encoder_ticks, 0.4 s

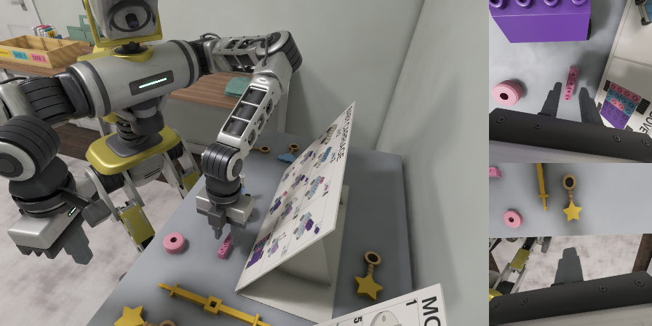R joints 125 72 -114 119 -76 94 10, 360 -310 172, 0 0 -100, 57 -82 0, 0. L joints 105 -2 -118 83 -69 65 6, 420 -56 45, 0 0 -100, 94 34 0, 30. Torso joints 307. Base. Camera 744 -332 574, -55 57 -61, 72 70 0
3473,2869,753,3401,1181,3113,2164,0,3247,2025,701,2989,1263,2784,2118,30,307,0,0,2048

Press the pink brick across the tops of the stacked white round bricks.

3473,2869,752,3401,1181,3113,2164,0,3211,2015,677,2977,1236,2755,2124,30,307,0,0,2048
